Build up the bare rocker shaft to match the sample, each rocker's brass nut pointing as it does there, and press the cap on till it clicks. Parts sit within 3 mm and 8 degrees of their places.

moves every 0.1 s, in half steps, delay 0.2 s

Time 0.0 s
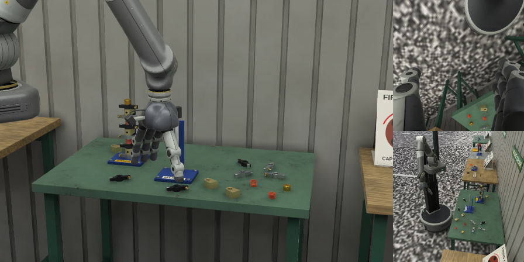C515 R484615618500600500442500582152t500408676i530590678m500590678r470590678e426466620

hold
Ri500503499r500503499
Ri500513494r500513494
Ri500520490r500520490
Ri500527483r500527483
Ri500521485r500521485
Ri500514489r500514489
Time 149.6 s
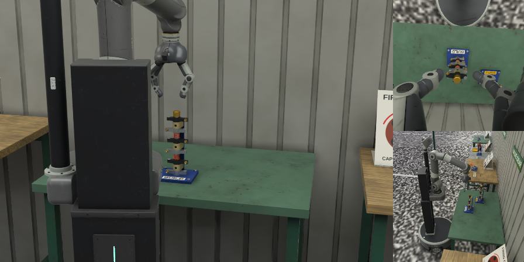C515 R483591744500600501402500521060t500458676i530625657m500541678r470625657e450501656

hold
hold
hold
hold
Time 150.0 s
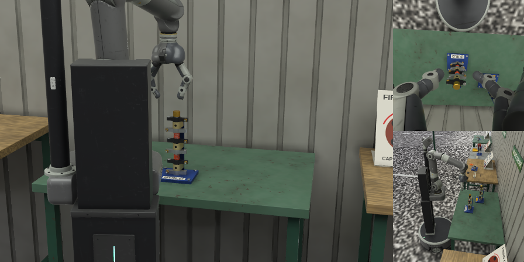C515 R481591739500600500402500521060t500458676i530625657m500541678r470625657e446501649

hold
R501500499
hold
hold
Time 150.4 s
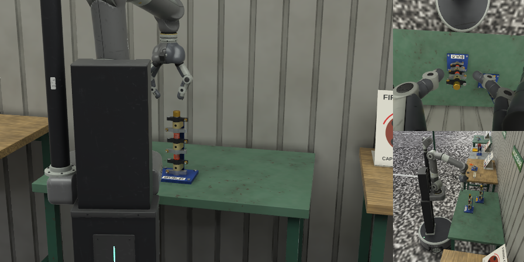C515 R482591739499600499402500521060t500458676i530625657m500541678r470625657e446501650

hold
hold
hold
hold
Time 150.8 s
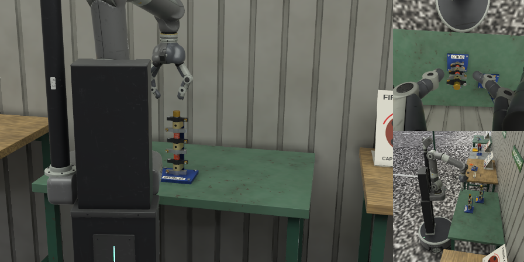C515 R482591739499600499402500521060t500458676i530625657m500541678r470625657e446501650

done
